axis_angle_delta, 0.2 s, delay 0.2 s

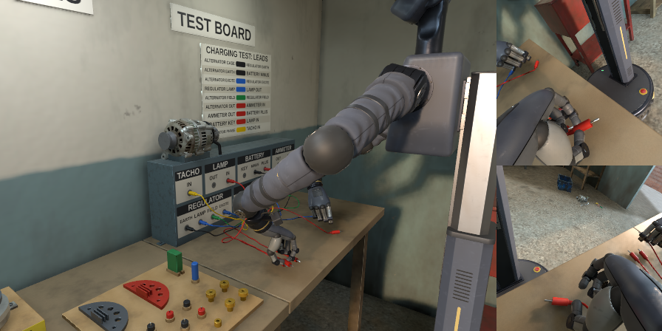R 301 49 45, -27 -16 -95, -51 86 0, 9, tips 18 30 107, 18 64 108, 6 44 74, -10 40 66, -21 39 59. L 296 379 26, -13 4 -99, 30 95 0, 0, tips 18 -37 105, 19 -57 107, 7 -45 62, -10 -43 56, -22 -42 51. Base. Camera -129 1115 496, 59 -78 -21, -80 -60 0

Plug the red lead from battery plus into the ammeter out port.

right position: -0.1 0.0 -0.3; rotation: -0.03 0.03 1.00 10.7; gripper: 0.9; thumb: 0.0 0.0 0.0; index: 0.0 0.0 0.0; middle: 0.0 0.0 0.0; ring: 0.0 0.0 0.0; little: 0.0 0.0 0.0
left position: 0.0 0.0 0.0; gripper: 0.0; thumb: 0.3 -2.4 -1.6; index: 0.6 2.5 -2.0; middle: 0.0 0.0 0.0; ring: 0.0 0.1 0.0; little: 0.1 0.0 0.0
base: 0.0 0.0 0.0
